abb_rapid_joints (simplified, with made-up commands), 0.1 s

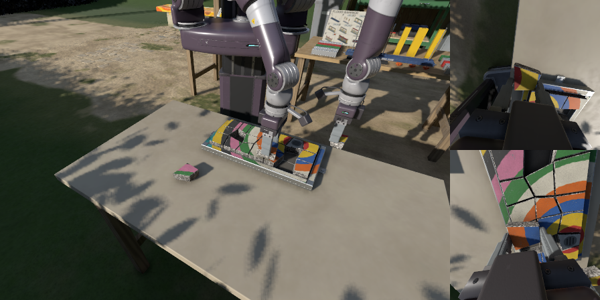R joints -47 67 17 58 -1 38 156, 404 177 879, 0 -1 -100, -95 31 0, 60. L joints 40 38 40 99 6 3 27, 301 389 883, 0 -1 -100, 96 -30 0, 48. Torso joints 828. Base. Camera 969 162 1322, -74 -18 -64, -22 97 -1
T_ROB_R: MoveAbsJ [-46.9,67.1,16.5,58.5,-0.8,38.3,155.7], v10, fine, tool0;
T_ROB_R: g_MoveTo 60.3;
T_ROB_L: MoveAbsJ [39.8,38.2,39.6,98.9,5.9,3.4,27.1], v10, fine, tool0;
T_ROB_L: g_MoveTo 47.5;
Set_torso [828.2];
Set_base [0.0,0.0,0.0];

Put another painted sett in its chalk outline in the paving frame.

T_ROB_R: MoveAbsJ [-47.6,68.2,15.9,57.1,-0.7,38.8,157.9], v100, fine, tool0;
T_ROB_R: g_MoveTo 47.1;
T_ROB_L: MoveAbsJ [41.0,39.9,37.4,99.5,1.4,3.0,33.5], v100, fine, tool0;
T_ROB_L: g_MoveTo 34.9;
Set_base [0.1,0.3,0.0];
